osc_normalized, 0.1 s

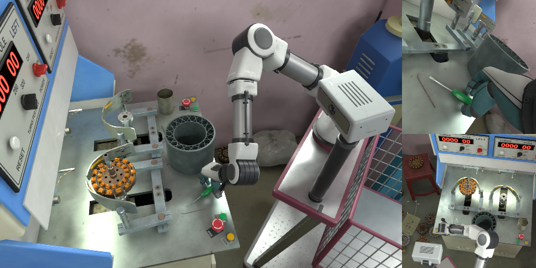R 557 355 19, 0 -1 -100, 95 -30 1, 32, tips 15 24 124, 24 70 125, 6 70 125, -10 40 66. Camera 283 829 877, 38 -57 -73, -83 -56 0

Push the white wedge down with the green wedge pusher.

[-0.002, 0.000, -0.004, 0.000, 0.000, 0.000, 0.33, 0.000, 0.000, 0.000, 0.000, 0.000, 0.000, 0.000, 0.000, 0.000, 0.000, 0.000, 0.000]
